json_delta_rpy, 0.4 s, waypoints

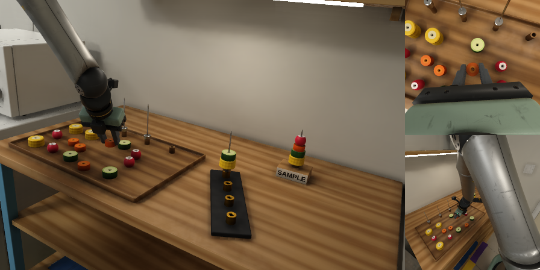R 516 -124 57, 47 18 -87, 36 -93 0, 30. Base. Camera -179 -795 454, 82 44 -36, 49 -86 8

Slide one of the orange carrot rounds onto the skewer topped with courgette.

{"arm": {"position": {"x": 36.6, "y": -137.6, "z": 76.7}, "rotation": {"roll": -0.1, "pitch": 0.0, "yaw": -11.0}, "grip": 0.00}, "base": {"forward": 0.0, "left": -0.2, "turn_left": 0.0}}
